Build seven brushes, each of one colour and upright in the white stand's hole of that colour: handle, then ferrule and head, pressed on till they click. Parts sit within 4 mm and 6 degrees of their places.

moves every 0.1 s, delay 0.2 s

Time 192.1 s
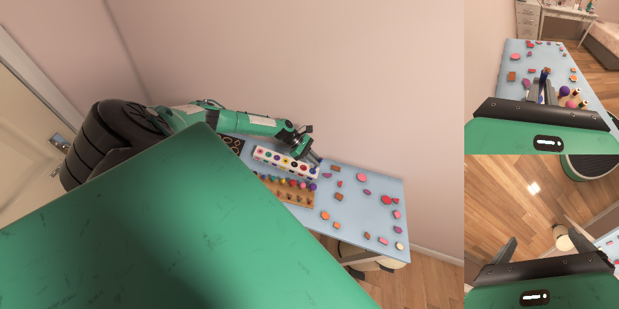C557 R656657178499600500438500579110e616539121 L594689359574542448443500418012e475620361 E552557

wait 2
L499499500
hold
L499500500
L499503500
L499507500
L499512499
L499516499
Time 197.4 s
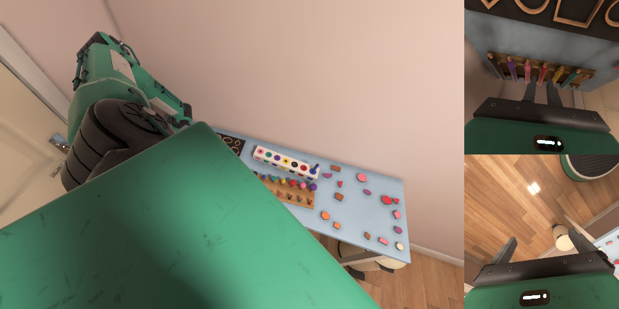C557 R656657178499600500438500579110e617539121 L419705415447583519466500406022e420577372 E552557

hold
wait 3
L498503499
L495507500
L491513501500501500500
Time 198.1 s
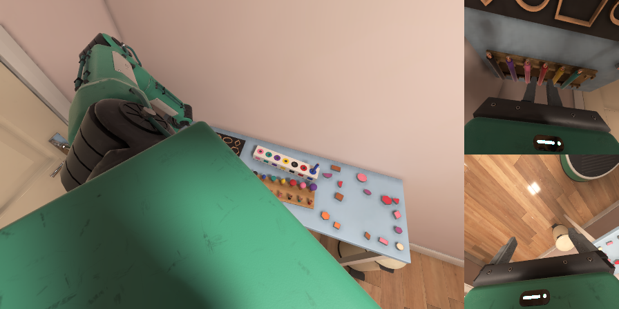C557 R656657178499600500438500579110e617539121 L419705415446582519467500406022e420577372 E552557

L489517503
L489516503
L492511502
L495505500
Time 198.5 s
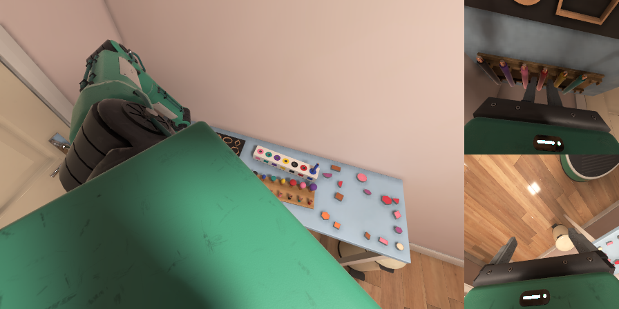C557 R656657178499600500438500579110e617539121 L415712416446582519466500406022e422581372 E552557

L498502500500500500478
hold
L500499499
hold
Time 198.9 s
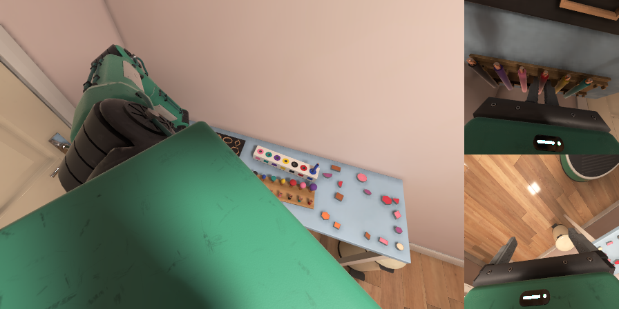C557 R656657178499600500438500579110e617539121 L414714416446582519466500406012e424584372 E552557

hold
L500496500
L501491499
L506484496500500499500
L514480492499500498500
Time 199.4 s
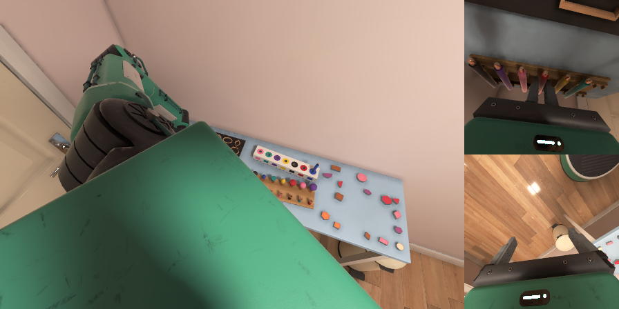C557 R656657178499600500438500579110e617539121 L414714416446582519466500406012e423584372 E552557

L532482485498501495500
L547486479496501492500
L558490475495501490500e503491504
L563492475494501489500
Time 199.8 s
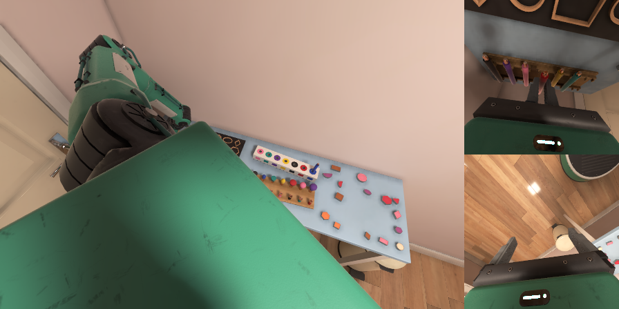C557 R656657178499600500438500579110e617539121 L421707413449584519465500406012e420577371 E552557

L565492476494502489500
L564491476493502488500
L565490477493502487500
L565490477493502487500
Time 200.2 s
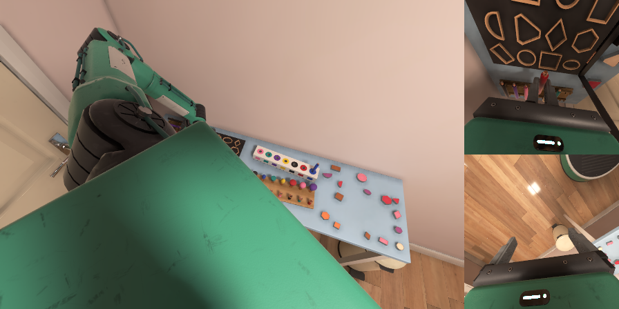C557 R656657178499600499438500579110e616539121 L446703403463592513463498407012e420575373 E552557

L566490478493502487500
L566489480493502486500
L566489480493502486500e517505506
L566489480492502485500e518506506
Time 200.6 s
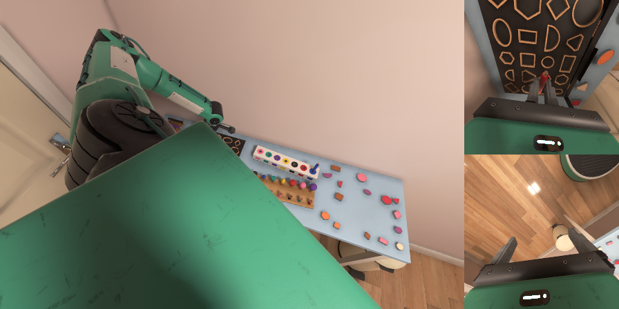C557 R656657178499600500438500579110e616539121 L474699394480598504460496409012e424576374 E552557

L568488480492502485500e521509506
L566488481492502485500e521510505
L567487482492502484500e523511505
L567488482492502483500e524513504
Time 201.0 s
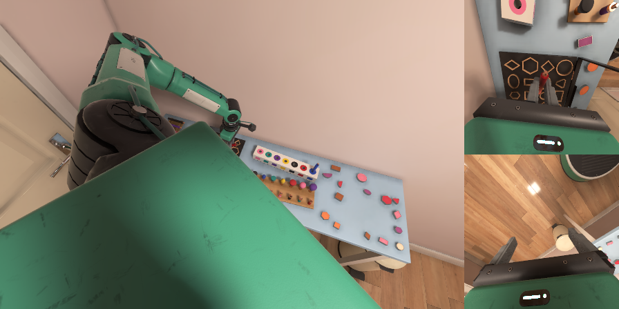C557 R656657178499600500438500579110e616539121 L502694386501600494456495410012e431579377 E552557

L567488482492502483500
L567488482491503483500
L567489482491503482500
L568490482491502481500
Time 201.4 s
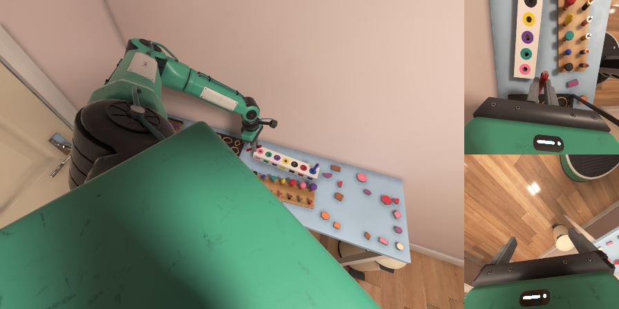C557 R656657178499600500438500579110e616539121 L530689378523596482452495412012e441584378 E552557

L567492481490502480500
L566495481489503480500
L562502482489503479500
L555507482490503479500e534545477
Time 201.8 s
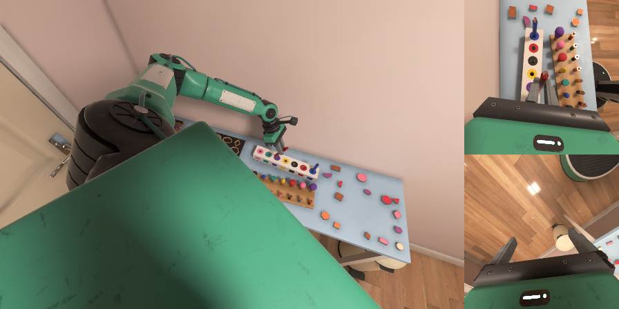C557 R656657178499600500438500579110e616539121 L559685371546583468447496415012e453594377 E552557

L538511486492502483500e526538477
L521510491495501488500e517527482
L507506496
L501501499499500498500
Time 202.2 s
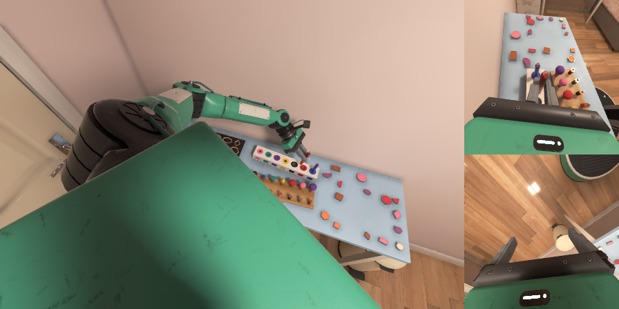C557 R655657178499600500438500579110e616539121 L582688364564562455443499418012e465611369 E552557

hold
hold
hold
hold
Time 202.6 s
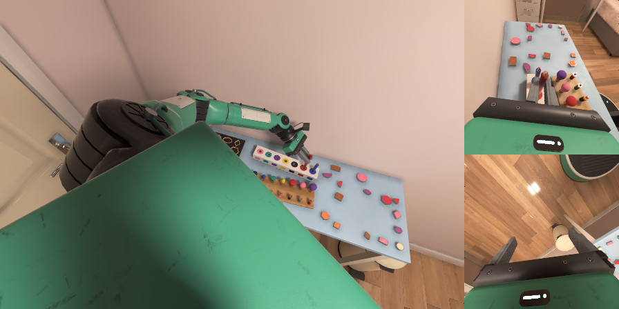C557 R656657178499600500438500579110e616539121 L584689363567557453443500418012e467614366 E552557

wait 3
L499500500
L500502501
L500506501
L499509501
L499514501
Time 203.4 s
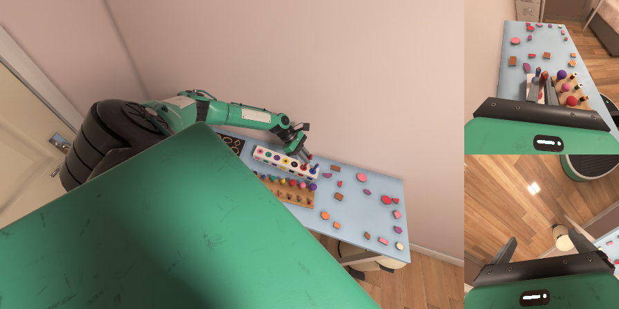C557 R656657178499600500438500579110e616539121 L584690363567558453443500418012e468614366 E552557

L499518501
L499520500
L499518500
L499514500
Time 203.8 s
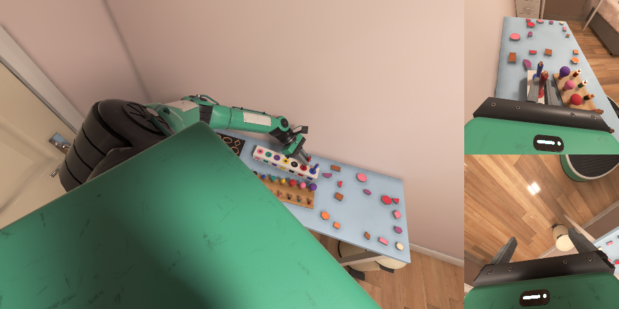C557 R656657178499600500438500579110e616539121 L584696364567558453443499418012e470618364 E552557

L499508500
hold
L499500500501500500515
L499500500500500500510
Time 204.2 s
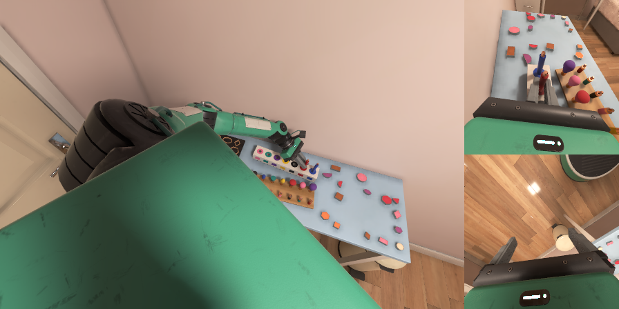C557 R656657178499600500438500579110e616539121 L584702364567557453443500418012e473621360 E552557

hold
hold
L498499500
L495497502501499500500
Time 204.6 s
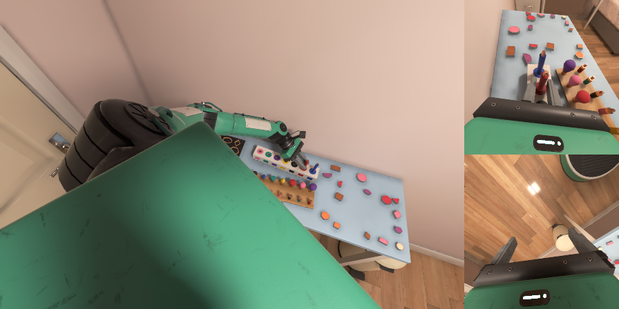C557 R656657178499600500438500579110e616539121 L584702364567557453443500418022e474621360 E552557

L489495506502499502500
L475492515505498506500
L461490523508496509500
L447491529510495512500e461464525
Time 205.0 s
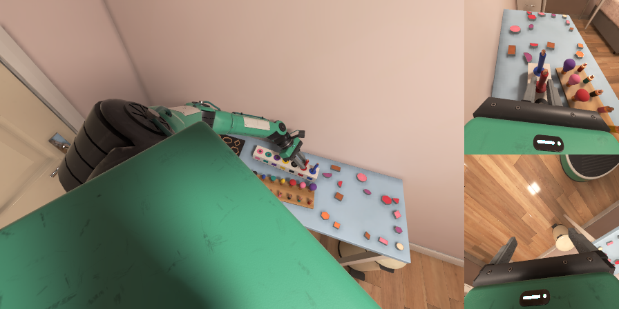C557 R655657178499600500438500579110e616539121 L582701365567559454443500418022e471620362 E552557

L439493529510495513500e461459524
L436494529511494513500
L436495528511494513500
L436495527510495513500
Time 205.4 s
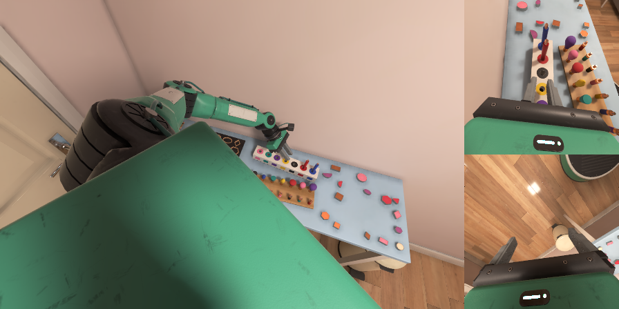C557 R656657178499600500438500579110e616539121 L563698376559574467449503414022e456606371 E552557

L435495527510495513500
L434497527510495513500
L435497527510495513500
L435497527510495513500
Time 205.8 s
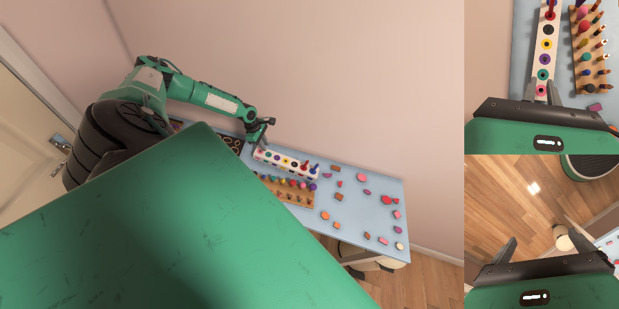C557 R656657178499600500438500579110e616539121 L536696387545588484455507411022e440591375 E552557

L435497527510495512500e476476498
L435497527509495512500
L434497527510495512500
L434499526510495513500
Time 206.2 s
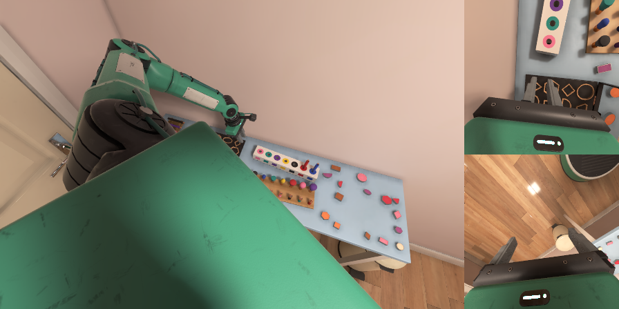C557 R656657178499600500438500579110e616539121 L510695399529596500460513409022e428580375 E552557

L434499527510495513500
L435499527510495512500
L434500527510495512500
L435502527510494512500
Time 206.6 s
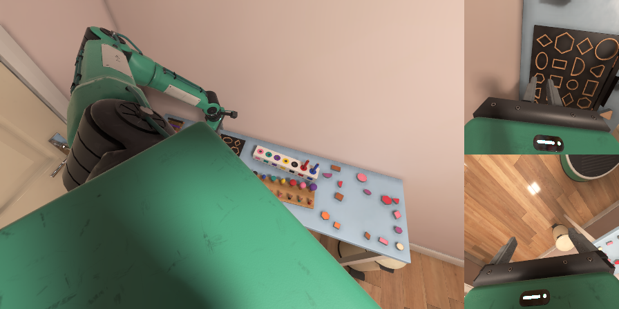C557 R656657178499600500438500579110e616539121 L486695409514598514463518409022e419573372 E552557

L435502528510494512500
L436504529510495512500
L437507530510495513500
L443513529510495512500e509513503
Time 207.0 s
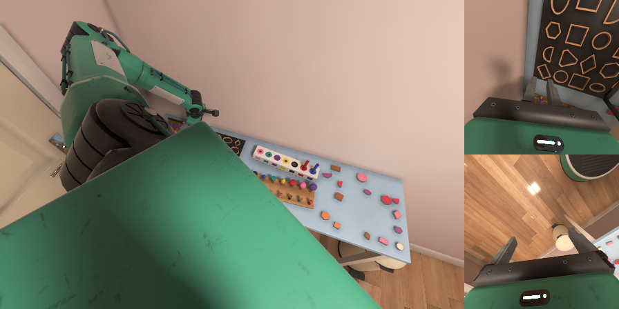C557 R656657178499600500438500579110e616539121 L456696422493595530467526409022e414570370 E552557

L452518528509496511500e515520505
Re502498503 L468517522507497508500
L482514514504498505500
L493507506
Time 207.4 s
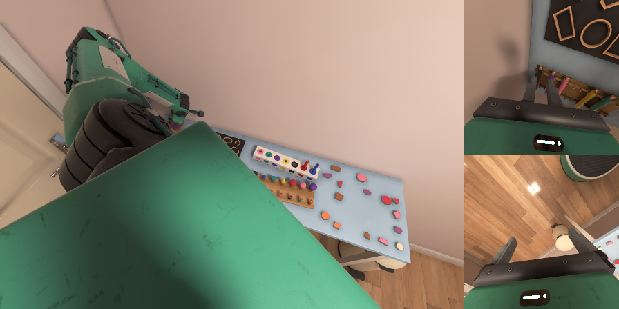C557 R656657178499600500438500579110e617540121 L432701434475588541468532411022e416574371 E552557

hold
hold
L500499499
hold
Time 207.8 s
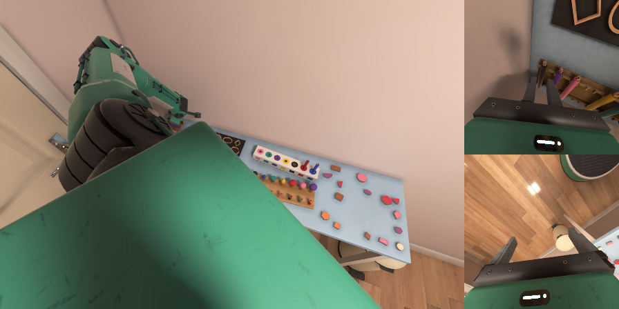C557 R656657178499600499438500579110e617539122 L427705438471585543468534411022e419579371 E552557

hold
hold
hold
L499502500
L498506502
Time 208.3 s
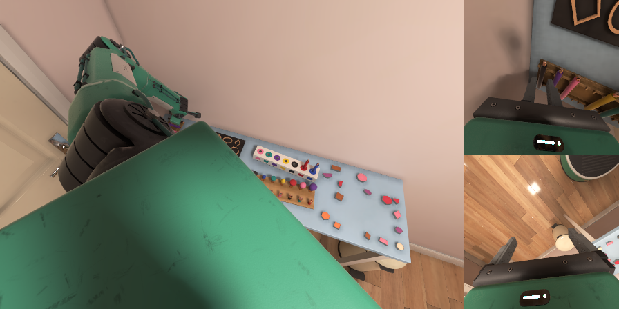C557 R656657178499600500438500579110e617539122 L427705438471585543468534412022e419579371 E552557

L496513506
L495517508
L494515507501500500500
L495510505
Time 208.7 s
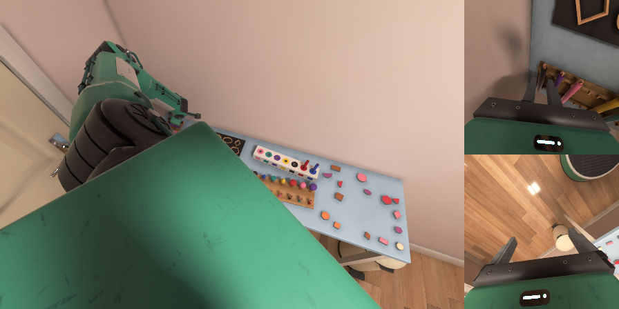C557 R656657178499600500438500579110e617539122 L426708440471585543468534411022e421582371 E552557

L497505503
L499501501500500500478
hold
hold
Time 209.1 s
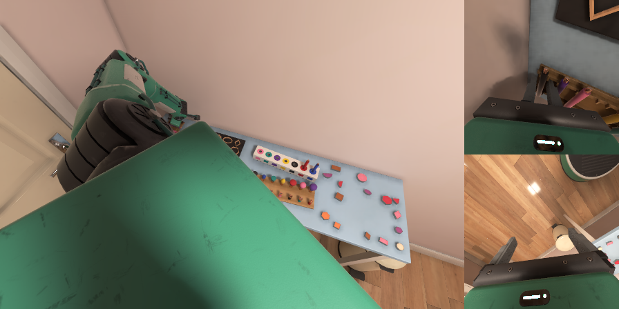C557 R656657178499600500438500579110e617539122 L424713442471585544468535412022e425587371 E552557

hold
hold
L499496499
L501491498500500499500
L509486494499501498500
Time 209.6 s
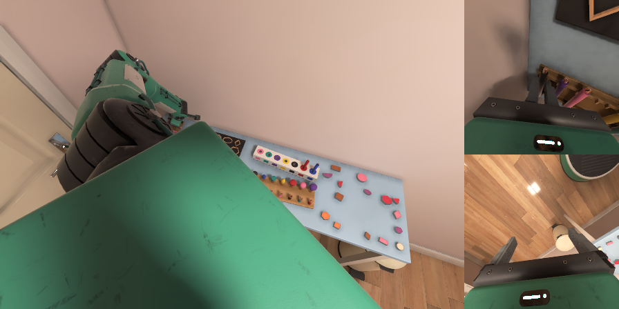C557 R656657178499600500438500579110e617539122 L424713442471585544468534412012e425587371 E552557

L519483490497501496500
L536485482494502493500
L551490475492504490500
L561493470491505488500
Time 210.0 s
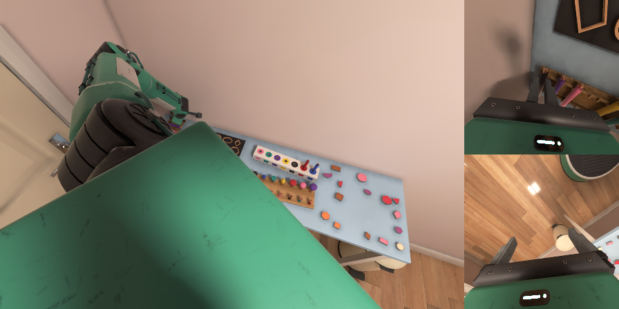C557 R656657178499600500438500579110e617539122 L430708440475587542469533411012e422582371 E552557

L563493469490505487500e503491504
L563493469490505487500
L563492469490505486500
L563491468489505486500
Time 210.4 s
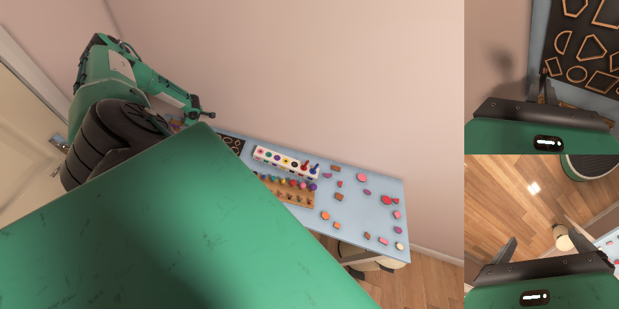C557 R656657178499600500438500579110e617539122 L455705428493595531468527409012e420577372 E552557

L564490468489505486500
L564490468489506486500
L564489468489506485500
L564488468489506485500
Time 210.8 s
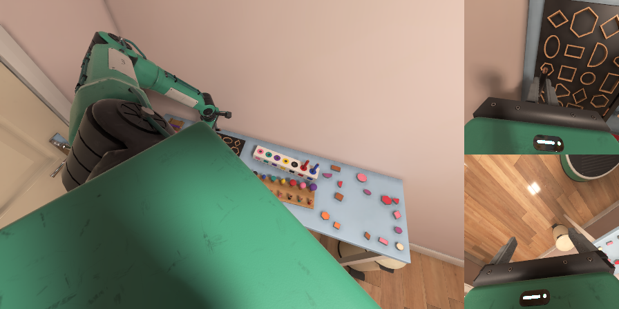C557 R656657178499600500438500579110e617539122 L482701415513598516466520408012e422577373 E552557

L563488468488506485500e515509504
L563487468488506485500e519512505
L563486469488506485500e519515503
L562487467488506485500e520520501
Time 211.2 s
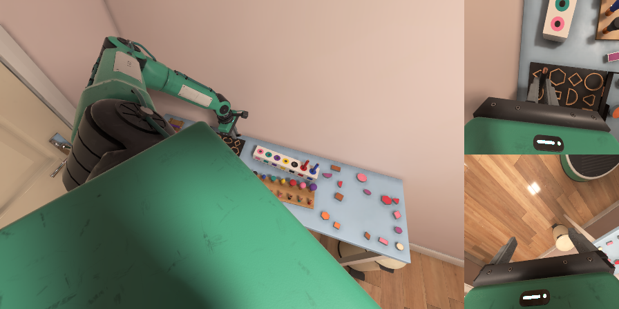C557 R656657178499600500438500579110e617539122 L508696402534594498461512409012e427580374 E552557

L562487468488506484500e522524500
L562488468488506484500
L562487468488506483500
L562488467488506483500
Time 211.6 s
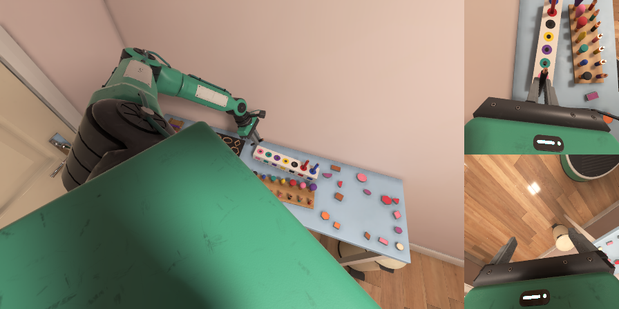C557 R656657178499600500438500579110e616539122 L535691389552583479455506411012e435587375 E552557

L561490467487506483500
L558494469486506482500
L551499473487506482500
L536504480490505486500e535533482
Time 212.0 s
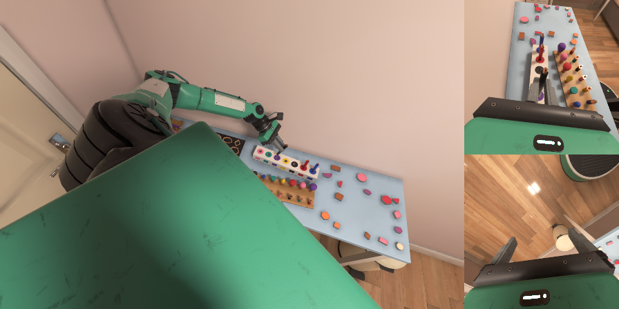C557 R656657178499600500438500579110e616539122 L561687375567562460448501415012e446602372 E552557

L520505488493503491500
L508503495497501495500
hold
hold
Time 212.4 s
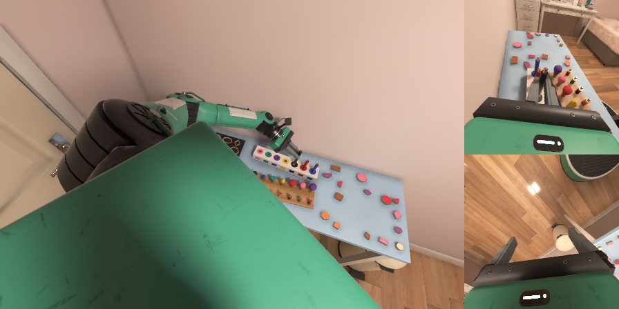C557 R655657178499600500438500579110e616539122 L574689368574544448443499418012e459616365 E552557

hold
hold
hold
hold
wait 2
